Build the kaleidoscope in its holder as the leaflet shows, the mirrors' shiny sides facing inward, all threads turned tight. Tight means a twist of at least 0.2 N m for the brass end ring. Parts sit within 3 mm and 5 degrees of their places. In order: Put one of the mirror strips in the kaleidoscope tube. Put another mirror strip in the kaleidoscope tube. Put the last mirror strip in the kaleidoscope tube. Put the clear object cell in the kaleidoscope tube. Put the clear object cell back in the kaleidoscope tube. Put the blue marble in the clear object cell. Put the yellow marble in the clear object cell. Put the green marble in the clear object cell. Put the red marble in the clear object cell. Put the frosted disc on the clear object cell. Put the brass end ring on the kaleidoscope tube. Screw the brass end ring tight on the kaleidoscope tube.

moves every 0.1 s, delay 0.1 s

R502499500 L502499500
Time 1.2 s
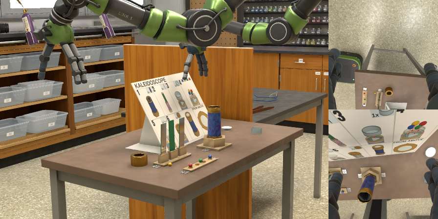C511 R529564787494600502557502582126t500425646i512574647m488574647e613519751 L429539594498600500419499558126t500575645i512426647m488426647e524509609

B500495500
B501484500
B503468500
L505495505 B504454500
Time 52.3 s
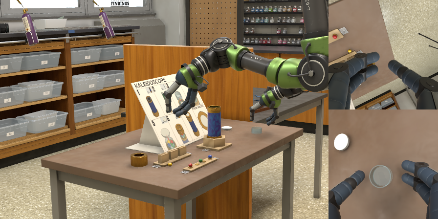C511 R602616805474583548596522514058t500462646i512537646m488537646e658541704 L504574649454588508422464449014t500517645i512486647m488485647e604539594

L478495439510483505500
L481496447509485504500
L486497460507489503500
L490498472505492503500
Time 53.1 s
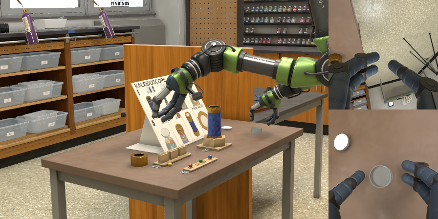C511 R602616805474583548596522514058t500462646i512537646m488537646e658541704 L494572624446584509440469426014t500517645i512486647m488485647e615538598

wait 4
R501498499 L501500500
hold
hold
hold
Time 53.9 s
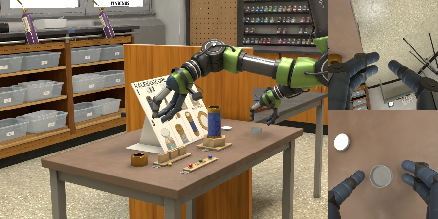C511 R602616805474583548596522514058t500462646i512537646m488537646e658541704 L494572624446584509440469426014t500517645i512486647m488485647e614538598

R499500496
R498500492499500501500
R498500488
R498499486499500501500
R497499486499500501500
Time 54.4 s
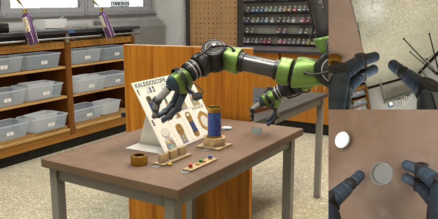C511 R601616803473584548596523514058t500462646i512537646m488537646e658541702 L494572624446584509440469426014t500517645i512486647m488485647e614538598

R497500488
R498500492
hold
hold
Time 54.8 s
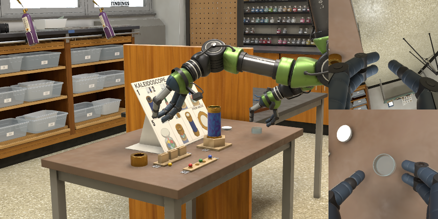C511 R600617799473584547596524514058t500462646i512537646m488537646e659541700 L494572624446584509440469426014t500517645i512486647m488485647e614538598

hold
R500500501495500498500
R498502504490500494500
R495504509481499489500
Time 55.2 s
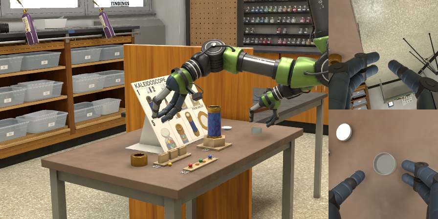C511 R600617799474585545596523513058t500462646i512537646m488537646e659541700 L494572624446584509440469426014t500517645i512486647m488485647e614538598

R493507512474499485500
R493509515470500482500
R493511514470500482500
R495512510477500486500
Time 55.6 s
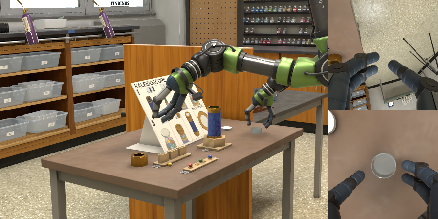C511 R598620802489598517599509509058t500462646i512537646m488537646e653538716 L494572624446584509440469426014t500517645i512486647m488485647e614538598

R497512505485500491500t500504500i500497500m500497500
R500511500
R500508499t500503500i500497500m500497500
Rt500505500i500495500m500495500
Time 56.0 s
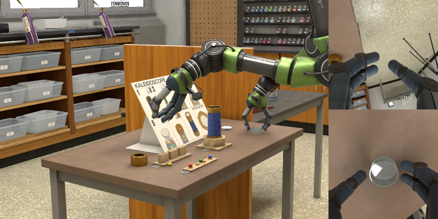C511 R597625804500600500600500508053t500465646i512535647m488535647e645531733 L494572624446584509440469427014t500517645i512486647m488485647e615538598

Rt500505500i500495500m500495500
Rt500505500i500495500m500495500
Rt500505500i500495500m500495500
Rt500505500i500495500m500495500
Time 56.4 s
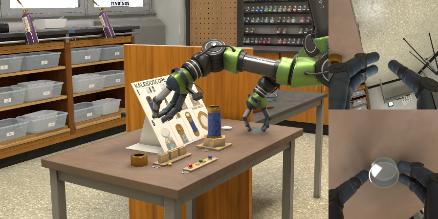C511 R597626804500600500600500508043t500470646i512530647m488530647e644530735 L494572624446584509440469426014t500517645i512486647m488485647e615538598

R501499499t500501500i500495500m500499500
Rt500505498i500497499m500497499
Rt500510497i500494498m500493498
Rt500515496i500491498m500490498
Rt500513497i500490498m500490498
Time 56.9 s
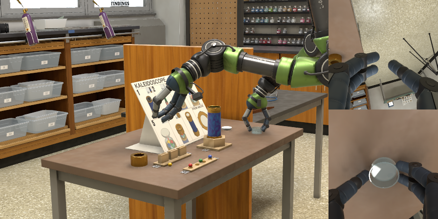C511 R597626804500600500600500508039t500472645i512528647m488528646e644530735 L494572624446584509440469426014t500517645i512486647m488485647e615538598

R500495499m500489498
R501489499i500489497
R501481499m500489497
R501474499
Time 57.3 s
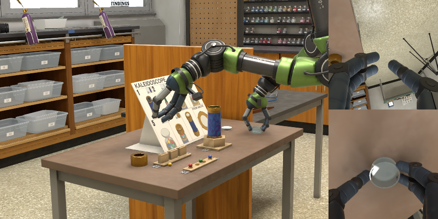C511 R597624804500600500600500508038t500473645i512528647m488528647e645531734 L494572624446584509440469426014t500517645i512486647m488485647e615538598

R500476499
R500481499
R500489499
hold
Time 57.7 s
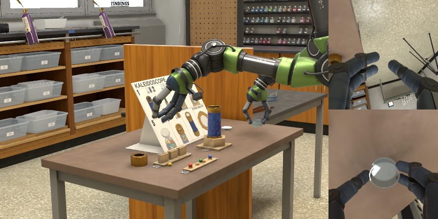C511 R597617804500600500600500508038t500473645i512528646m488528646e646533730 L495572624446584509440469426014t500517645i512486647m488485647e615538598

hold
hold
R497495495500498500500
R492490490500496500500
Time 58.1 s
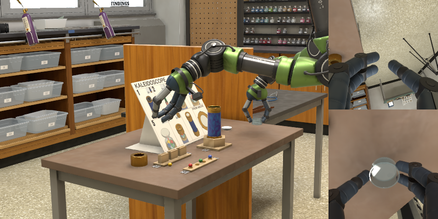C511 R597616804500600500600500508038t500473645i512528646m488528646e646533730 L494572624446584509440469426014t500517645i512486647m488485647e615538598

R484481481500493500500
R476473474500489500500
R469466465500485500500
R463461460500483500500
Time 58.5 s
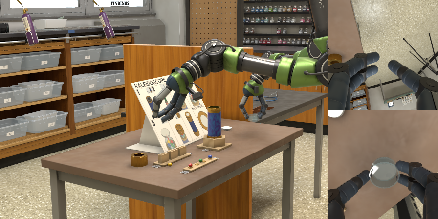C511 R591609798500600500598500518038t500473645i512528646m488528646e646534726 L495572624446584509440469426014t500517645i512486647m488485647e615538598

R461458457500482500500
R460456456500481500500
R460456456499481500500
R460457456499481500500
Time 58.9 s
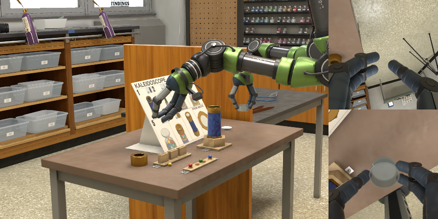C511 R577595783500600501592500538038t500473645i512527646m488528646e644536719 L494572624446584509440469426014t500517645i512486647m488485647e615538598

R460461456499482500500
R459466456499482500500
R458477455499482500500
R458487454499482500500
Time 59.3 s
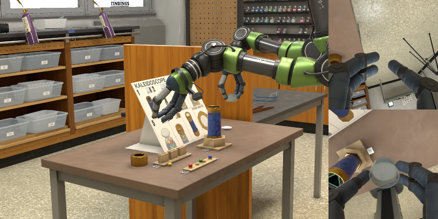C511 R563582768500600500582500558038t500473645i512527646m488528646e639536717 L494572624446584509440469426014t500517645i512486647m488485647e615538598

R460499456500483500500
R464505459500485500500
R472507469500489501500
R481505478499492501500
